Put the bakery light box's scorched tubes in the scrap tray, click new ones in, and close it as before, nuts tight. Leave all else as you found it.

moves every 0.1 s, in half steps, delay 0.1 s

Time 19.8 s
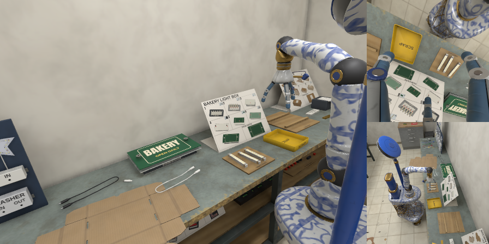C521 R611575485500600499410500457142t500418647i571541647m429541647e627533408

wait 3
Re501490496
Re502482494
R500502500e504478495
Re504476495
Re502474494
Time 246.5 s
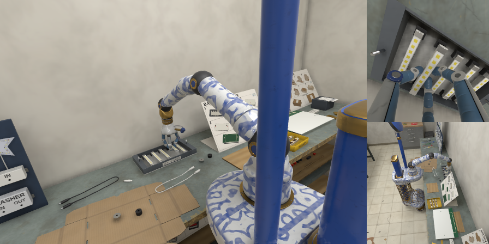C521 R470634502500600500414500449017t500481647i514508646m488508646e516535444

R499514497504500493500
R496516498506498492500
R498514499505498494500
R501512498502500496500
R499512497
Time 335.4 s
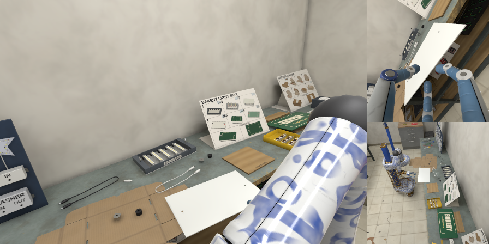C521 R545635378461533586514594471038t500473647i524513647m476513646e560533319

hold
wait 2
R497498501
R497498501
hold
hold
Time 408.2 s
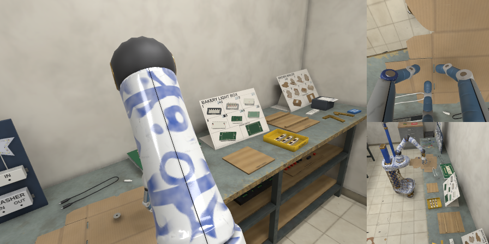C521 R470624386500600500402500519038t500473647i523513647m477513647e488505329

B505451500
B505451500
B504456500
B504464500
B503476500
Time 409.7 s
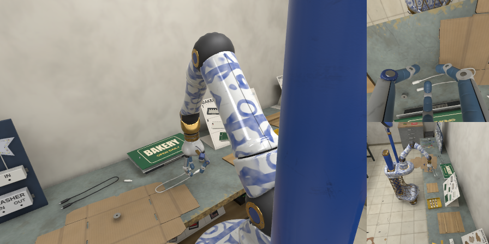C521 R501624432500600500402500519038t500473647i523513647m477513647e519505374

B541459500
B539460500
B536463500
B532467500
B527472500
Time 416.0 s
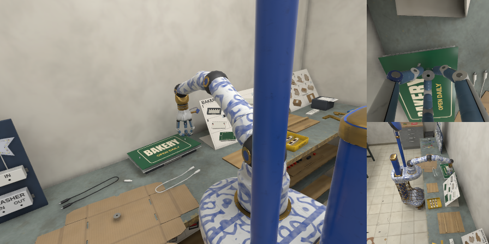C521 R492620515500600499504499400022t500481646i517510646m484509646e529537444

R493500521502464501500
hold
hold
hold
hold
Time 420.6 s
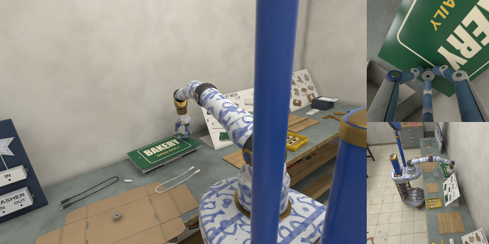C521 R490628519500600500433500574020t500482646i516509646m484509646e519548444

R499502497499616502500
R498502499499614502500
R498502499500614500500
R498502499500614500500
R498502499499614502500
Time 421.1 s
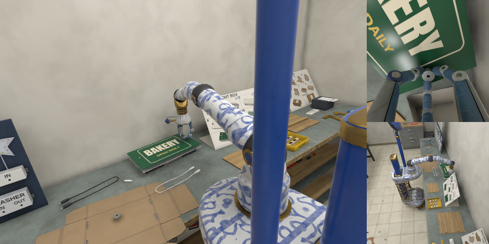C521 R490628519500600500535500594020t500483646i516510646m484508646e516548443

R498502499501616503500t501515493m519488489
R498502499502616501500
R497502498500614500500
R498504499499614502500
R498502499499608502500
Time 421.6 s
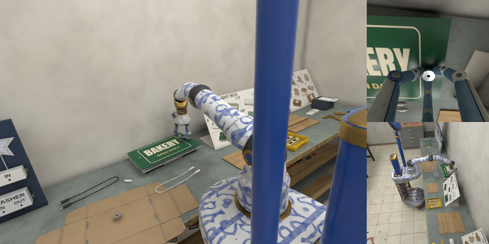C521 R490628519500600500600500501020t500483646i517510646m484509646e513548442

R498502499500566500500
R498504499500522500500
hold
hold
Rt501511495i484492492m513491493
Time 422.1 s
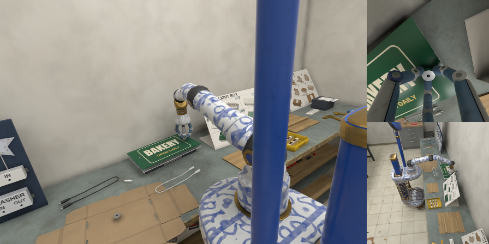C521 R490628519500600501587501451020t500483646i517509646m485509646e512549442

R498502499500496500500t500504499i494497498m505497498
R498502499500488500500t500499500i501500500m499500500
R498504499500472500500t500499500i501500500m499500500
R498504499498436499500t500498500i501500500m498500500
R500502500498402499500t500498500i501500500m498501500
R500500500500386500500t500494500i503502499m495504500
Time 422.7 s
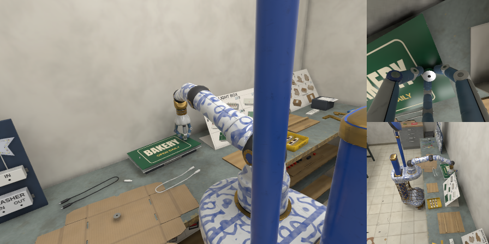C521 R489628518500600500594500466025t500481647i520511647m483509647e512549442

R500498500500384500500i504503499m495504500
R502498501500384500500t500496500
R502498501500384500500i501501500m498501500
R500498500500384500500
R500500500501384498500i499499500
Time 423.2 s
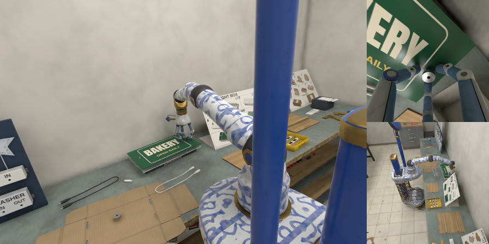C521 R489628519500600500567501575037t500474647i524514646m477513647e516549443

R500500500501384498500
R500500500500384500500
R502500501498384499500
R502500501499384497500
R500500500501384498500
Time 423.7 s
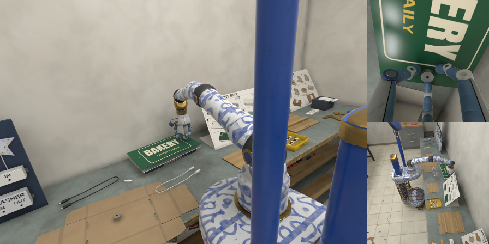C521 R489628519500600500463500593036t500474647i523513646m477513647e518549445

R500498500500384500500
R501498498498384499500
R501500498501384498500
R500500500501384498500
R500500500501384498500
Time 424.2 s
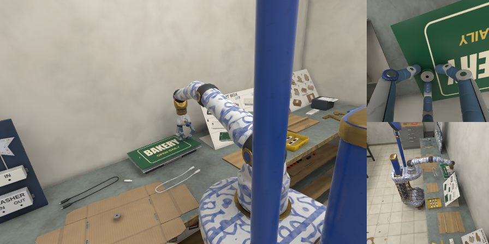C521 R490628519500600500400500508036t500474647i523513646m477513647e521548445

R502500501498384499500
R500498500498384499500
R500500500501384498500
R500500500501392498500
R500498500500432500500
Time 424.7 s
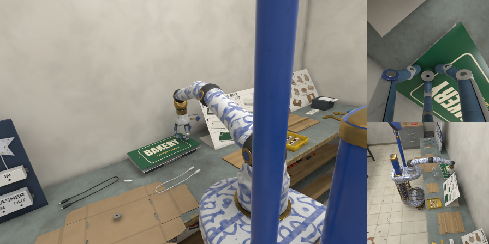C521 R490629519500600500448500414036t500474647i523513646m477513647e524549447

R500500500
hold
R500500500500500500500
hold
hold
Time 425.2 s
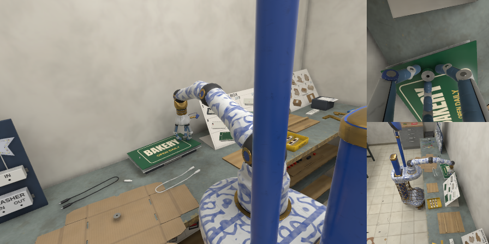C521 R490628519500600500476500403036t500474647i523513646m477513647e525549447

R501496498t500503500i498499500m502499500
R503494499500502500500t500505500i496498500m504498500
R502496501t500505500m504498500
R499498502500502500500t500505500i496498500m504498500
R498500499500504500500t500505500i496498500m504497500
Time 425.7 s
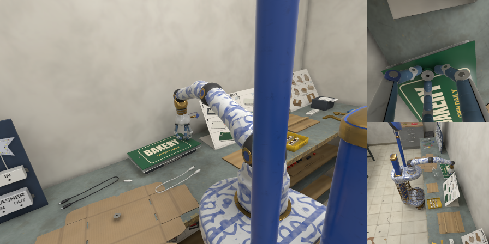C521 R490628519500600500475500403029t500479647i520511646m480511647e525548447

R501500498500510500500t500505500i496498500m504497500
R500500500500526500500t500500499i501501500m505497500
R498500499500544500500t500505498i496498498m505497498
R499500497500570500500t500511495i487493494m512493493
R501500498499596502500t500517493i481489490m516490490
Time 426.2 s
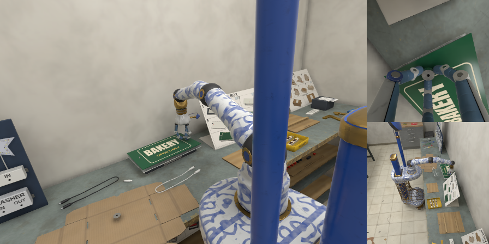C521 R490628519500600500461500408024t500480647i519511647m484510647e524548447

R501500498501608503500t500518492i481489489m518489489
R501500498500610500500t500518491i481488489m518489489
R499498497499610502500i482487489
R499498497499608502500
R499500497499608502500
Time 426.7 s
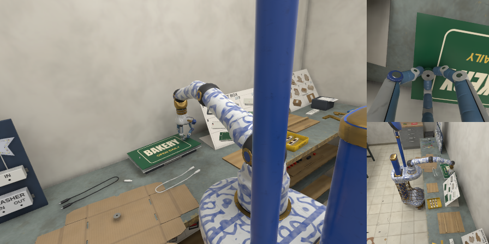C521 R490628519501600500403501476021t500482647i516511646m485509646e522548446

R499500497499610502500
R497498496499610502500
R497498498499608502500i482486489
R497500498500610500500
R497500498500610500500
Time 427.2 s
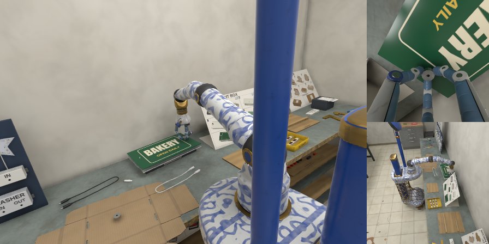C521 R490628519500600500430500571021t500482647i516511646m485508646e519548445

R497498498501608503500
R497498498501608503500i483485489m519490489
R496500500499610502500
R496500500499610502500
R496500500502608501500
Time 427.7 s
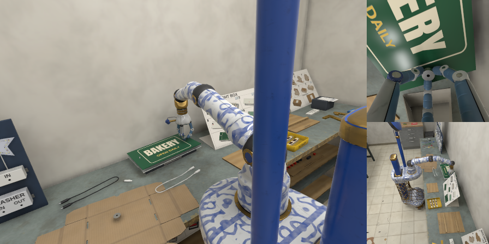C521 R490628519500600499536501593021t500482647i517510646m485509646e517549444

R496500500502610501500
R496500500500610500500
R497500501500608500500
R497500501502608501500
R497500501501610503500
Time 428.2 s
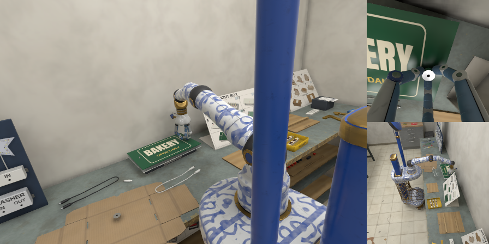C521 R490628518500600499599500516021t500482646i518509646m485509646e514549443

R497500501501610503500
R499500502500608500500
R499500502500608500500t500516492i480487488
R500500500500602500500
R500500500500564500500
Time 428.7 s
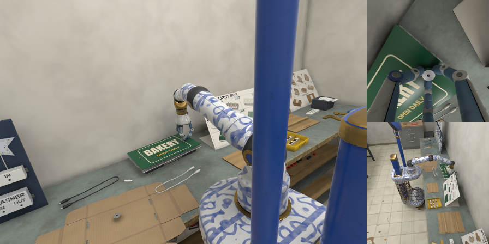C521 R490628519500600500571500430021t500482646i518509646m486509646e511549441

R500500500500522500500
Ri480488488m516489489
hold
Rt500512495i484490492m512491493
Rt500504498i495496498m504497498
R502500501500496500500t500499500i501500500m500501500
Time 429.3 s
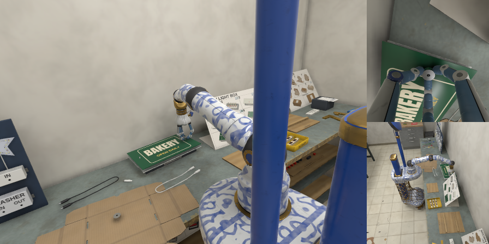C521 R489628519500600501539500408021t500482647i518510646m486509646e511550441

R500500500500488500500t500499500i501500500m499501500
R500500500500474500500t500499500i502500500m499501500
R500500500500440500500t500498500i502500500m498501500
R500500500500406500500t500494500i504502500m495503500e502500501
R500500500500392500500i503503500m494503500
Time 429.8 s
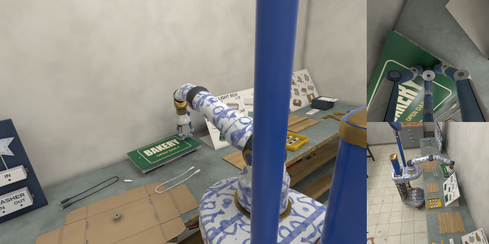C521 R490628519500600500568501427027t500479647i521510647m483511646e511549441

R500500500501388498500i501502500
R502498501501388498500
R500498500500390500500m499500500
R500498500500388500500
R500500500501388498500
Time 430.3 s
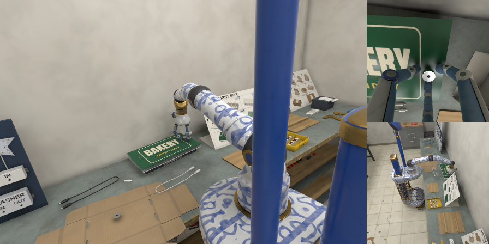C521 R490628519500600500599500513036t500474647i523513647m478513646e513549442

R502500501501388498500
R502498501498388499500
R500498500498390499500
R501500498500390500500
R501500498500388500500
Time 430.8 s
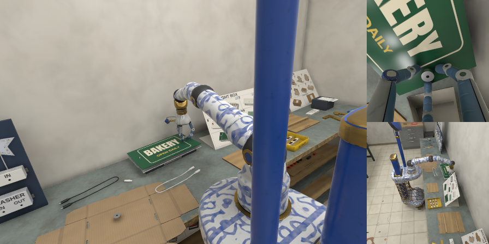C521 R490628519500600500527500596036t500474647i523513647m477513646e516549444

R500500500501388498500
R500500500501388498500
R500498500499388497500
R500500500499390497500
R500502500500390500500
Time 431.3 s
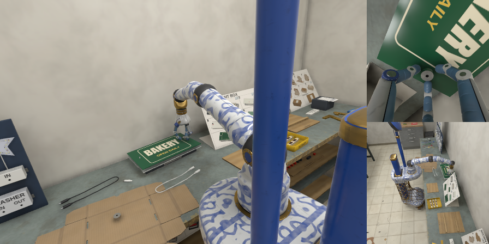C521 R490628519500600500436500577036t500474647i523513647m477513646e519548444

R500498500500388500500
R501498498499388497500
R501500498499390497500
R500500500500390500500
R500500500500388500500
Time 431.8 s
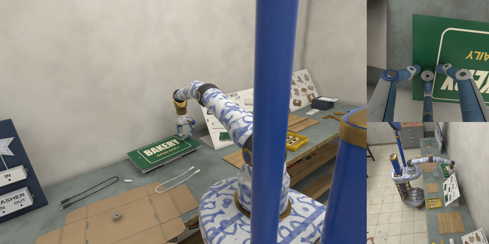C521 R490628519501600500404501471036t500474647i523513647m477513646e521548446

R500500500501388498500
R500500500501388498500
R500498500500396500500
R500498500500436500500
R500500500500478500500
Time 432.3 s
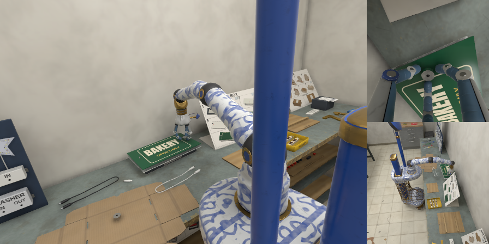C521 R490628519500600500472500404036t500474647i523513647m477513646e524548447

hold
hold
R500498500500502500500t500504500i497499500m502499500
R500496500t500506500i495497500m504498500
R500498500500502500500t500506500m504498500
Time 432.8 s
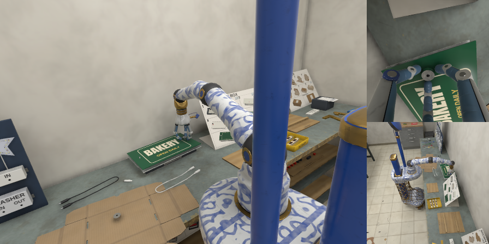C521 R490628519500600500476500403035t500475647i522513647m478513646e525548447

Rt500506500i495497500m504497500
R500500500500504500500t500506500i495497500m504497500
R500498500500510500500t500500499i499500499m504497500
R498500499500526500500m504498500
R498500499500544500500t500509497i491495496m507496497
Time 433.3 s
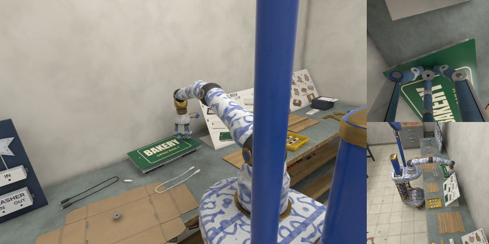C521 R490628519500600500469500405024t500480647i518510647m483510647e524548447

R501500498500572500500t500515495i484491493m511493494
R501500498500596500500t500516494i483490492m512492493
R501500498499606502500t500516493i482489491m514490491
R498500499499608502500t500517491i481488489m517489489
R498500499499610502500t500519491i479487488m519488488
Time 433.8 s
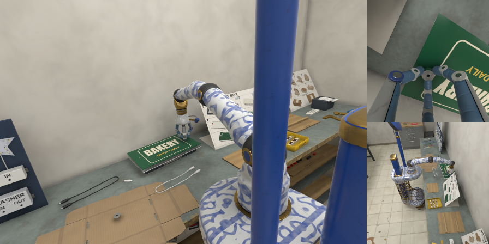C521 R490628519500600500410500456020t500482647i516510647m485509646e523548446

R498500499500610500500
R498498499500610500500i480487488
R498500499501610503500m518489488
R498500499501608503500
R498500499500608500500
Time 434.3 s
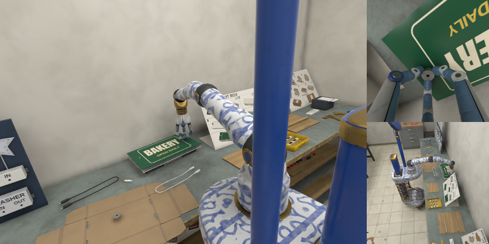C521 R490628519500600500417500556020t500482647i516509647m484509646e520548445

R498500499500610500500
R498500499501610503500
R497500501501608503500
R497500501500608500500
R497500501500610500500
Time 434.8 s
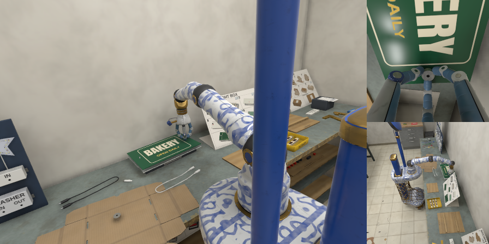C521 R490628519500600499496501600020t500483647i515510647m484509646e517549444

R497500501502610501500
R498500499502608501500t500518491i482485488m520488488
R498500499502608501500
R500500500500610500500
R499500502499610502500
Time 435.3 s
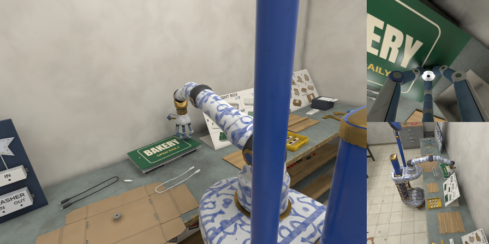C521 R490628519500600500589500545020t500483647i516510647m485510646e515548443

R499500502502610501500
R498500499500610500500
R498500499500608500500
R500500500500608500500i480486488m517486488
R500500500500610500500
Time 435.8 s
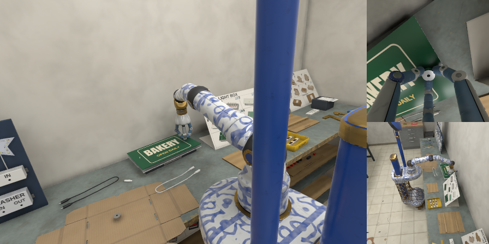C521 R490628519500600500584500446020t500483647i517509647m485510646e512549442

R500500500500602500500
R499500497500564500500
hold
hold
hold
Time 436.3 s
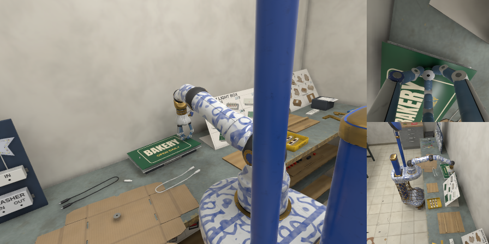C521 R490628519500600501539500408020t500483647i517509647m486509646e510550441

Rt500509496i489493495m509493495
R500500500499496502500t500500501i499500500m501500500
R500500500499488502500t500499500i501500500m499500500
R500500500500474500500t500499500i501500500m499501500
R500500500501440498500t500499499i501500499m498501499
R500500500500406500500t500498499i502501499
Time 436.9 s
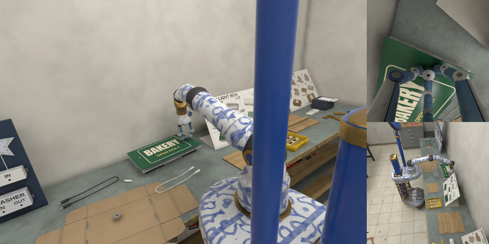C521 R490628519500600500553500415025t500480648i520511648m484510646e511550441

R500500500500392500500t500492499i505503499m494503500
R500500500501388498500t500494500m494503501
R503498499501388498500i502502500m496502501
R502498501500388500500
R500498500500388500500i499500500
